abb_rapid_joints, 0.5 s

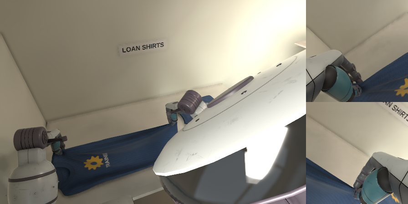R joints 41 33 -23 126 25 -100 37, 620 -189 238, 1 0 -100, 100 -1 1, 0, tips 20 51 151, 25 71 154, 6 68 153. L joints 30 29 9 119 31 -99 7, 624 390 238, 0 0 -100, -100 1 0, 0, tips 21 -53 151, 33 -69 154, 6 -69 153. Torso joints 538. Base. Camera -43 155 959, 74 -26 -62, -34 -94 -1
T_ROB_R: MoveAbsJ [40.7,33.3,-23.4,126.0,25.4,-100.3,37.2], vmax, fine, tool0;
T_ROB_R: g_MoveTo 0.0;
T_ROB_R: Set_thumb [19.6,51.3,150.8];
T_ROB_R: Set_index [25.0,70.6,153.5];
T_ROB_R: Set_middle [5.8,68.3,153.2];
T_ROB_L: MoveAbsJ [30.2,29.2,8.7,119.3,31.2,-99.1,6.6], vmax, fine, tool0;
T_ROB_L: g_MoveTo 0.0;
T_ROB_L: Set_thumb [21.0,-52.8,150.9];
T_ROB_L: Set_index [32.9,-68.7,154.0];
T_ROB_L: Set_middle [6.4,-68.6,153.2];
Set_torso [538.4];
Set_base [0.0,0.0,0.0];

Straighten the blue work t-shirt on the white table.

T_ROB_R: MoveAbsJ [38.0,34.6,-22.2,132.2,26.0,-103.7,39.2], vmax, fine, tool0;
T_ROB_R: Set_thumb [26.7,82.0,136.1];
T_ROB_R: Set_index [29.4,48.7,144.2];
T_ROB_R: Set_middle [6.4,58.8,148.4];
T_ROB_L: MoveAbsJ [26.2,29.9,12.0,125.0,33.3,-101.7,7.7], vmax, fine, tool0;
T_ROB_L: Set_thumb [25.8,-82.1,136.5];
T_ROB_L: Set_index [29.4,-46.1,143.7];
T_ROB_L: Set_middle [6.8,-58.6,148.3];
